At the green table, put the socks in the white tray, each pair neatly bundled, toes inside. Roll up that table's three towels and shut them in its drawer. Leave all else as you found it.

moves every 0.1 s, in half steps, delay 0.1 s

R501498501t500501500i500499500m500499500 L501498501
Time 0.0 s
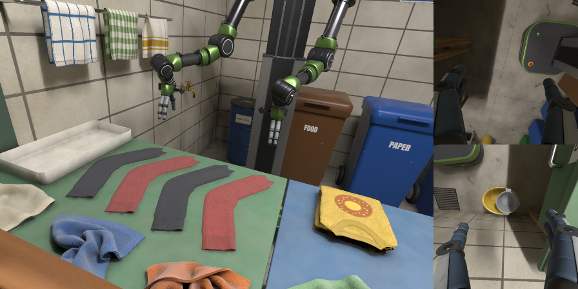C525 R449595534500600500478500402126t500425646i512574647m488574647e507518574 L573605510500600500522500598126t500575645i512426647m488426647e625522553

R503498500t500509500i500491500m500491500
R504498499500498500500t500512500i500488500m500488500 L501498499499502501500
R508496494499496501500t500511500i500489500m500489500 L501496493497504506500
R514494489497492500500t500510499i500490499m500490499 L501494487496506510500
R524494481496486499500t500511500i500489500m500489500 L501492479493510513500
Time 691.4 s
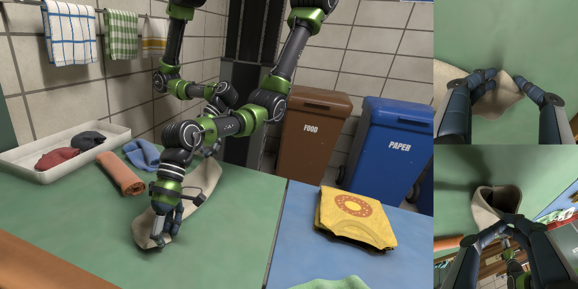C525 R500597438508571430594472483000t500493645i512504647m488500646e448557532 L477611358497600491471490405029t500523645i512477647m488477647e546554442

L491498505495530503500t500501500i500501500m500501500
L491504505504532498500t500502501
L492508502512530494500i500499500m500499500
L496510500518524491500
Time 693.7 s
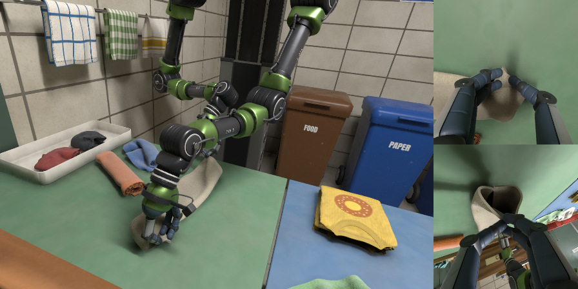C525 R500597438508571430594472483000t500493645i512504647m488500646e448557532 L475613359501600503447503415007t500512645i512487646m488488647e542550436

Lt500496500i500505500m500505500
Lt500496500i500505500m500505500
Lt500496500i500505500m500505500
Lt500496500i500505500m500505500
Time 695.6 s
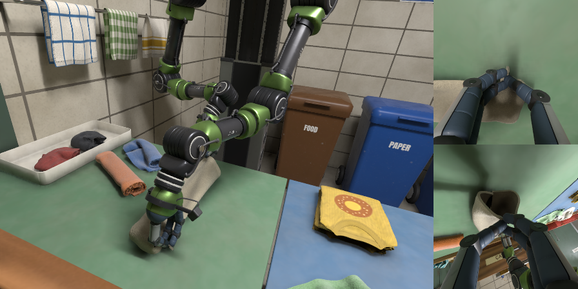C525 R500597438508571430594472483000t500493645i512504647m488500646e448557532 L480613354501600503451503413000t500505645i512494648m488498647e543549434

L543500462500490500500
L544500464500490500500
L544500464500490500500
L543500466500490500500
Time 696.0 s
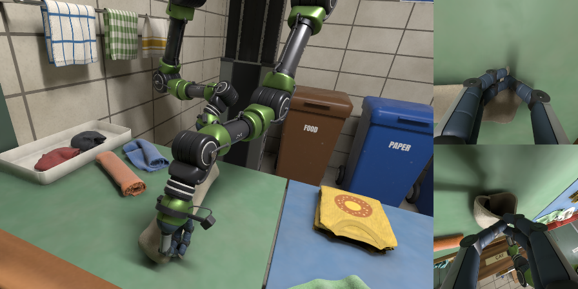C525 R500597438508571430594472483000t500493645i512504647m488500646e448557532 L486613348501600504456504410000t500505645i512494648m488498647e544549431

L542496472497490499500
L537490476497490499500
L531480482496490500500
L527470486495492503500
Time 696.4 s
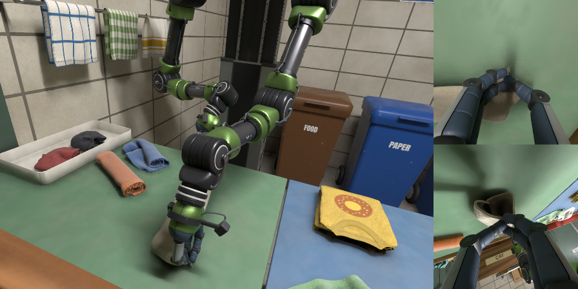C525 R500597438508571430594472483000t500493645i512504647m488500646e448557532 L492612343501600503461503408000t500505645i512494648m488498646e546549430

L519468493
L513472495496496502500
L508482498
hold
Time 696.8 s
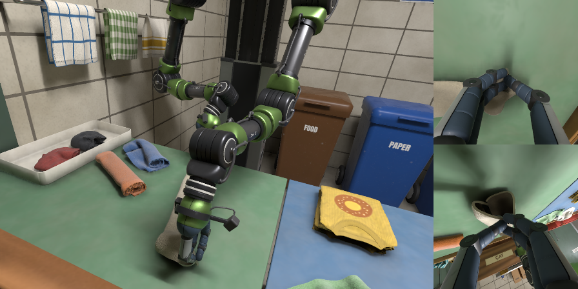C525 R500597438508571430594472483000t500493645i512504647m488500646e448557532 L495608342500600501463500407000t500505645i512494648m488498646e548550431

hold
hold
R501498502 L501494502
R501494502 L499490503498500501500
R501490502 L498480505
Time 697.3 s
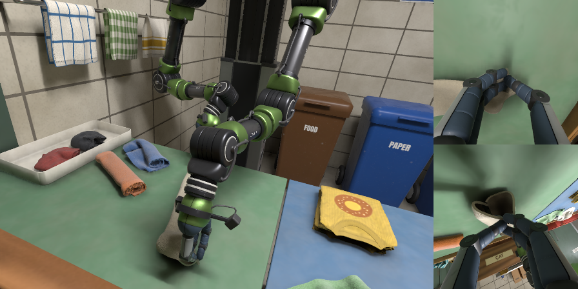C525 R500597438508571430594472483000t500493645i512504647m488500646e448557532 L495607342500600500463500407000t500505645i512494648m488498646e548550431

R499484503 L496470509496500500500
R500476504 L492454511494500501500
R498470505 L489442514492500502500
R497464506 L488432515493498504500
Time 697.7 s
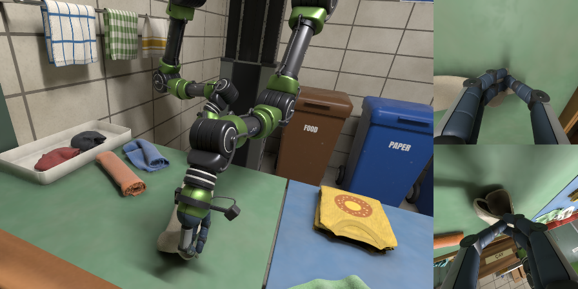C525 R500594438508571430594472483000t500493645i512504647m488500646e448557532 L494601343499600497463497407000t500505645i512494648m488498646e548551433

R497462506 L485424519493498504500
R495460507 L483420520493498504500
R495458507 L481420521493498504500
R495458507 L480422522492498502500
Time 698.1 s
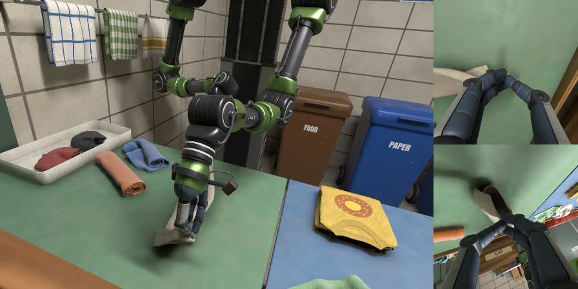C525 R499588439508571430594472483000t500493645i512504647m488500646e448557532 L491589346497600493465492407000t500505645i512494648m488498646e548552435

R494458505498500501500 L478422523492498502500
R494458505 L476422524492498502500
R494458505496500500500 L476422524493498504500
R493458508 L474422524493498504500
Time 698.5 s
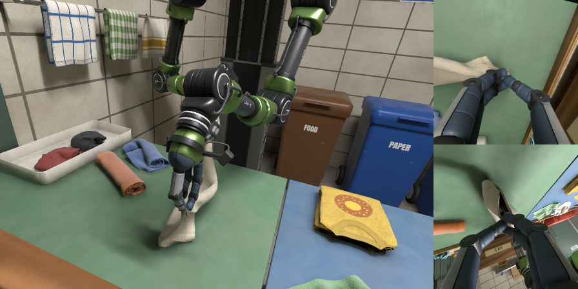C525 R498581440508570429595472483000t500493645i512504647m488500646e448557532 L487576349496599488466488407000t500505645i512494648m488498646e546552436

R493460508496502500500 L474424524491498505500
R492460506496502500500 L471424526490498503500
R492460506496500500500 L471424526492498502500
R490460507493500499500 L469424527492498502500
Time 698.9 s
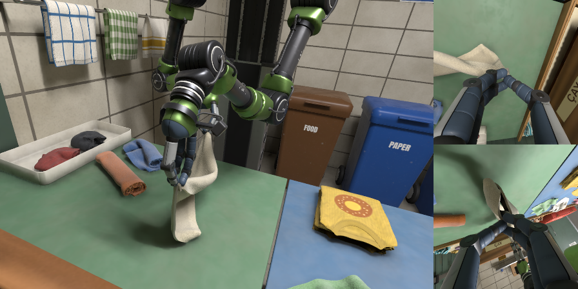C525 R496575441508569428594472483000t500493645i512504647m488500646e447557532 L482564353494598483467482407000t500505645i512494648m488498646e543551437

R490458507493500499500 L467426528493498504500
R490460507493500499500 L467430528493498504500
R492464506493500499500 L468434525493498504500
R494470505 L473444523
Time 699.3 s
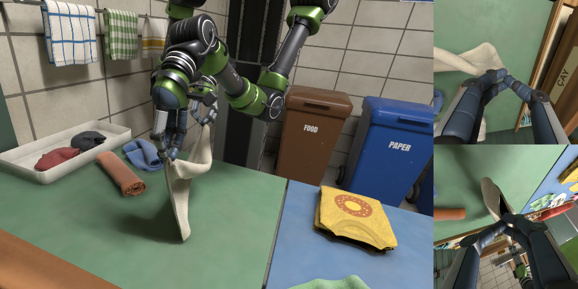C525 R494568442508566425594470484000t500493645i512504647m488500646e445556533 L477553357493598479468478408000t500505645i512494648m488498646e538549436

R496476505496500500500 L479456520496500500500
R497482504 L487470514
L493482508498500501500
R499494503 L498490505
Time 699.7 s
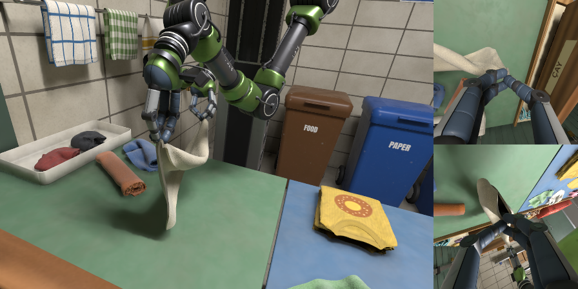C525 R493565442509565424594470485000t500493645i512504647m488500646e445556533 L474547359493597477469476408000t500505645i512494648m488498646e535547436

hold
hold
hold
hold
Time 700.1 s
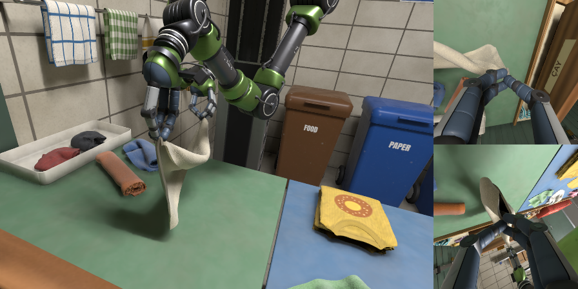C525 R493565442508565424594470485000t500493645i512504647m488500646e445556533 L473546360492597477469476408000t500505645i512494648m488498646e535547436

hold
L503498501
hold
hold
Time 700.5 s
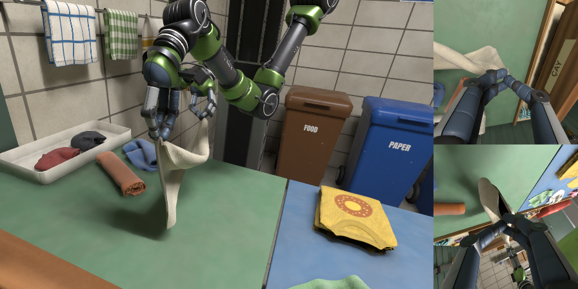C525 R493565442508565424594470485000t500493645i512504647m488500646e445556533 L473546360492597477469476408000t500505645i512494648m488498646e535547436

hold
hold
hold
hold
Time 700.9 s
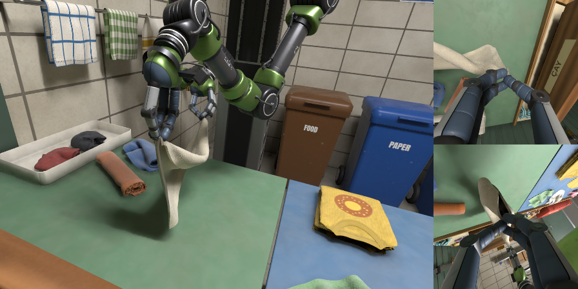C525 R493565442508565424594470485000t500493645i512504647m488500646e445556533 L474546360492597477469476408000t500505645i512494648m488498646e535547436

hold
hold
hold
hold
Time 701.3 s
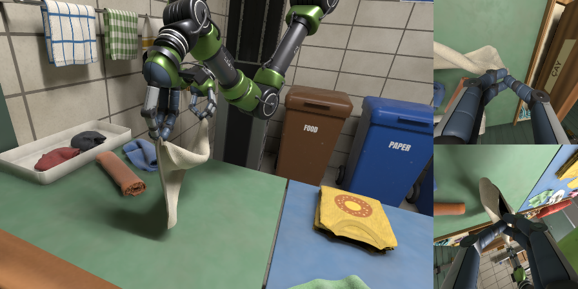C525 R493565442508565424594470485000t500493645i512504647m488500646e445556533 L474546360492597477469476408000t500505645i512494648m488498646e535547436

hold
hold
hold
hold
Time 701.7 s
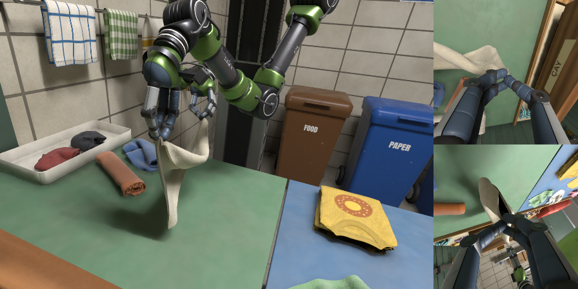C525 R493565442508565424594470485000t500493645i512504647m488500646e445556533 L474546360492597477469476408000t500505645i512494648m488498646e535547436

hold
hold
hold
hold
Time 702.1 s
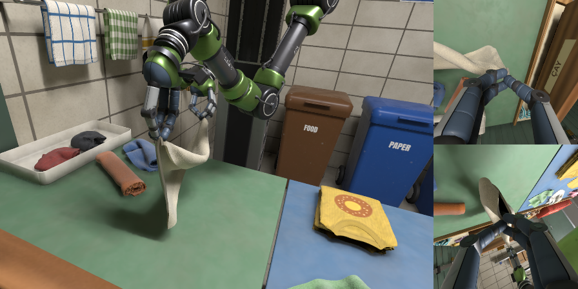C525 R493565442508565424594470485000t500493645i512504647m488500646e445556533 L474546360492597477469476408000t500505645i512494648m488498646e535547436

hold
hold
L501498502
L497498504
R501500502 L492498506
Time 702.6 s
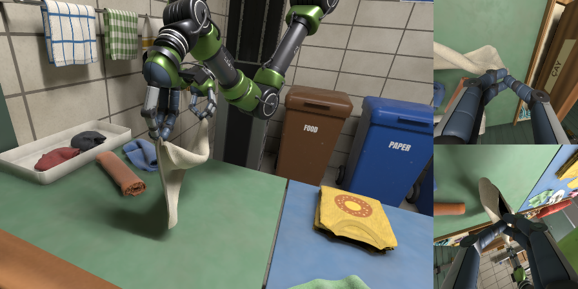C525 R493565442508565424594470485000t500493645i512504647m488500646e445556533 L473546360492597477469476408000t500505645i512494648m488498646e535547436

R499500503 L486500507
R496502505 L477502512
R494502505 L467504515
R492504506 L456508520
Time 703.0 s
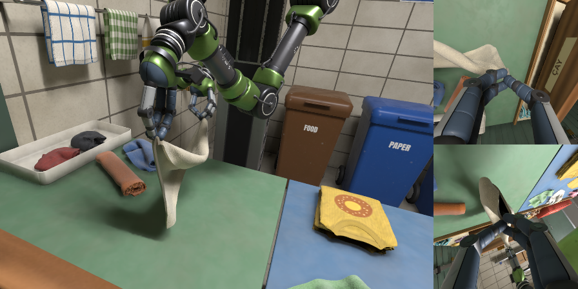C525 R493565442508565424594470485000t500493645i512504647m488500646e444556534 L471547361492597477469476408000t500505645i512494648m488498646e533546436

R491508505 L447512523
R489514506 L438520528500502500500
R488518506503500501500 L433528528
R488524508 L430536530500504500500
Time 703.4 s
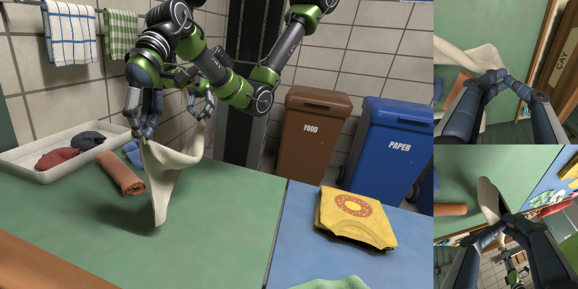C525 R491567443508565424594470485000t500493645i512504647m488500646e442554537 L462549364492597478468476408000t500505645i512494648m488498646e529545438

R490530507503500501500 L429542528
R490540507503500501500 L431550524502504499500
R492546506504500500500 L440558520506504499500
R499544503 L470552507
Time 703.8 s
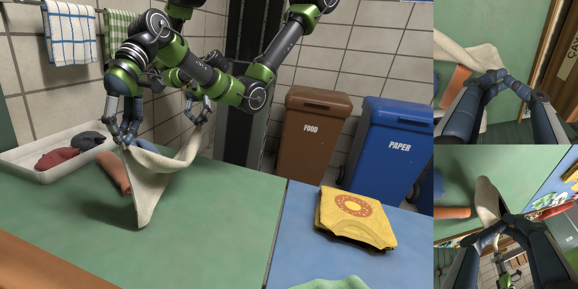C525 R489572444508566425594471484000t500493645i512504647m488500646e440553540 L450557368493597478467477409000t500505645i512494648m488498646e525543440

R508538498504500500500 L505540493506502499500
R522532495 L549526477506502499500
R533528490503500501500 L579520466506500499500
R537526490503500501500 L593520461506500499500
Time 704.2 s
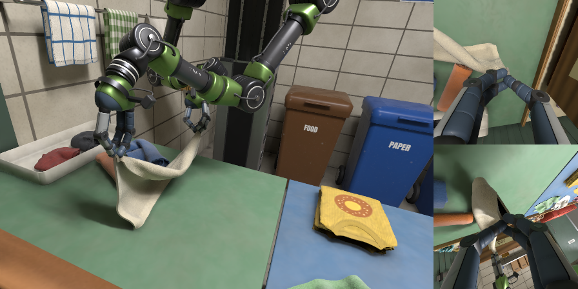C525 R490578443508567427594471484000t500493645i512504647m488500646e441553539 L451563367493598482465481408000t500505645i512494648m488498646e528544439

R537526490503500501500 L592526464506500499500
R534528492503500501500 L584532466505498497500
R534528492503500501500 L578540469505498497500
R532528492 L575546470507496496500
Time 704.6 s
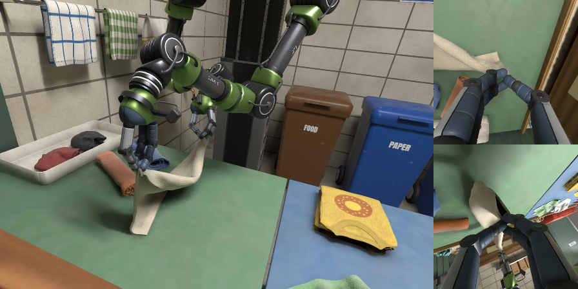C525 R495583442508569428594472483000t500493645i512504647m488500646e444556534 L465568361494599485465484407000t500505645i512494648m488498646e536548438

R532526492503500501500 L572550470507498496500
R532526492 L568554471507498496500
R532526492502500499500 L567558472505498497500
R530526493504500498500 L563562474505498497500
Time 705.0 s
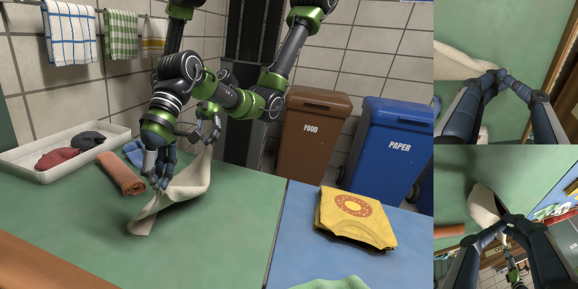C525 R500588440508569428594472483000t500493645i512504647m488500646e447557530 L476576356496599489466489407000t500505645i512494648m488498646e542551437

R529526494 L561564475506498499500
R529526494 L559564474504498500500
R527526495503500501500 L559566474504496498500
R527526495 L557568475505496497500
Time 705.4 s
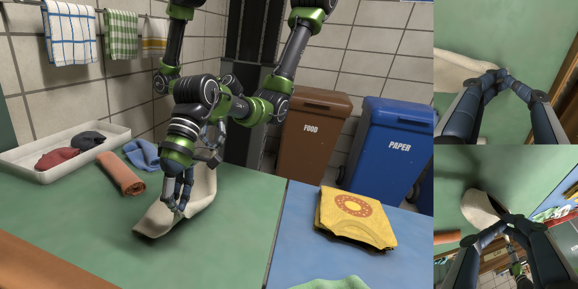C525 R505592439508570429594472482000t500493645i512504647m488500646e450559527 L486587352497600492467492406000t500505645i512494648m488498646e547552438

R525526496 L553568477505498497500
R525524496503498501500 L553570480506498499500
R523524497 L551568481506498499500
R521522498 L547564482
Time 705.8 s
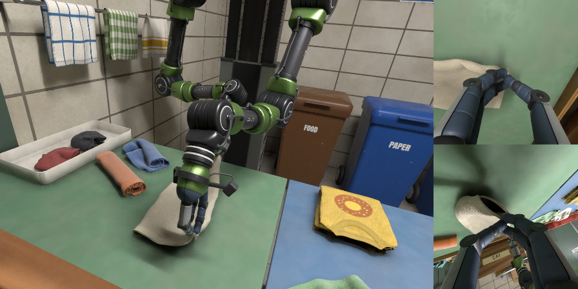C525 R509596438508571430594472482000t500493645i512504647m488500646e453560525 L494598348499600496469496405000t500505645i512494648m488498646e550553437

R518520500502500499500 L543558482504498498500
R516518501 L536548486504498498500
R513514500 L529540487504500498500
R510510502 L522528491
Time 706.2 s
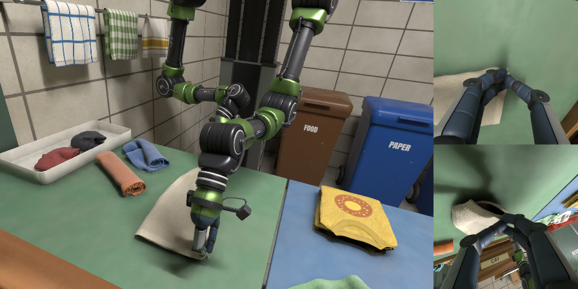C525 R512600437508572431594472482000t500493645i512504647m488500646e454560523 L501608345500600499470499405000t500505645i512494648m488498646e552553436

R507508501 L517522494502500499500
L512512496
L508508498
hold
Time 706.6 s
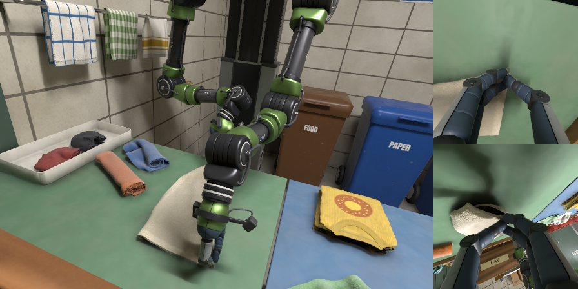C525 R513601437508572431594472482000t500493645i512504647m488500646e455560523 L504611343500600500470500405000t500505645i512494648m488498646e553553435

R501500502
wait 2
Rt500507497i500495497m500497498
Rt500493500i500508500m500512501
Rt500478501i500522500m500521501
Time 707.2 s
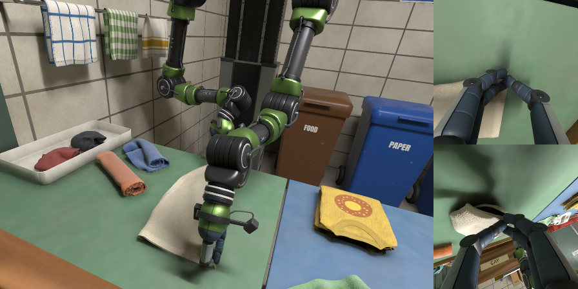C525 R513601437508572431594472482000t500494645i512504647m488501646e455560523 L504612343500600500470500405000t500505645i512494648m488498646e553553435

Rt500476501i500528500m500526501
Rt500478500i500523500m500525500
Rt500489500i500513500m500516500
Ri500505500
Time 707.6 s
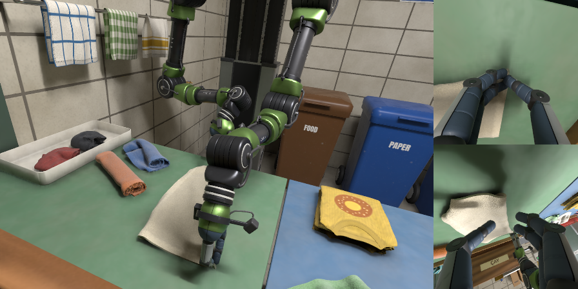C525 R513601437508572431594472482043t500469646i512530647m488527647e455560523 L504612343500600500470500405000t500505645i512494648m488498646e553553435

hold
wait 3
R502498504
R500494504499500503500
R498488505
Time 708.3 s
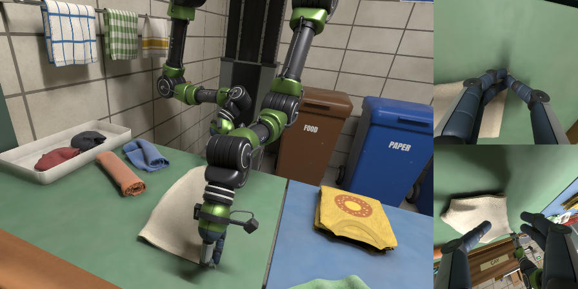C525 R513601437508572431594472482049t500466646i512533647m488532647e455560523 L504612343500600500470500405000t500505645i512494648m488498646e553553435

R496480505500502504500
R493474504500502504500
R489468497502500508500
R481462485505496513500
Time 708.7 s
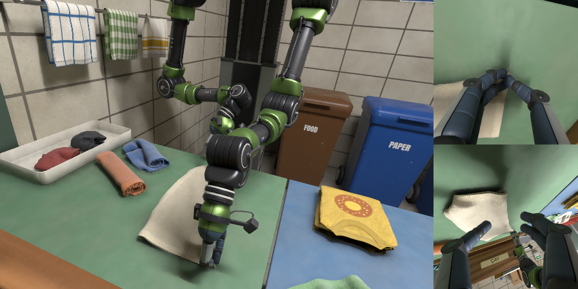C525 R512598438506572431595474482049t500466646i512533647m488532647e455560522 L504612343500600500470500405000t500505645i512494648m488498646e553553435

R474456466509492518500
R465452450511490521500
R460458440513488525500
R460470435515486524500
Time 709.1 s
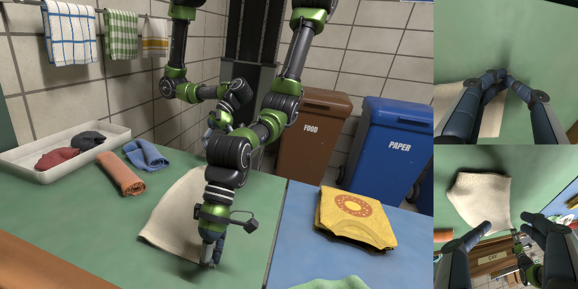C525 R507591432502576435598484485049t500466646i512533647m488532647e460561521 L504612343500600500470500405000t500505645i512494648m488498646e553553435

R461482437515484524500
R463490442515480521500
R464494447517476520500
R464496449519472519500
